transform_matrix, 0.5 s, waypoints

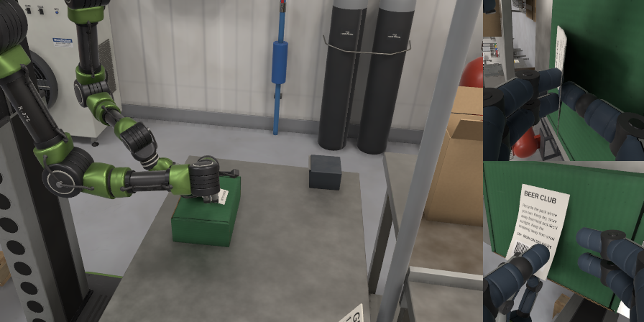R 507 -16 170, -5 50 -86, 22 -84 -50, 22, tips 0 -20 145, 12 19 146, -12 19 146. L 432 61 127, 91 3 -41, -41 -1 -91, 0, tips 0 5 145, 12 -9 146, -12 -8 146. Base. Camera 775 -1082 943, -14 84 -52, 98 17 1
right matrix: 0.975 0.218 -0.047 0.507 0.212 -0.839 0.501 -0.016 0.070 -0.499 -0.864 0.170; gripper: 0.022; thumb: 0.000 -0.020 0.145; index: 0.012 0.019 0.146; middle: -0.012 0.019 0.146
left matrix: 0.031 -0.413 0.910 0.432 -1.000 -0.015 0.028 0.061 0.002 -0.910 -0.414 0.127; gripper: 0.000; thumb: 0.000 0.005 0.145; index: 0.012 -0.009 0.146; middle: -0.012 -0.008 0.146
base: 0.000 0.000 0.000

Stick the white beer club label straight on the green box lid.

right matrix: 0.975 0.218 -0.047 0.507 0.212 -0.839 0.501 -0.016 0.069 -0.499 -0.864 0.170; index: 0.012 0.018 0.146; middle: -0.012 0.018 0.146
left matrix: 0.031 -0.453 0.891 0.427 -1.000 -0.014 0.028 0.061 0.000 -0.891 -0.453 0.116; thumb: 0.000 -0.003 0.141; index: 0.012 -0.003 0.144; middle: -0.012 -0.002 0.144
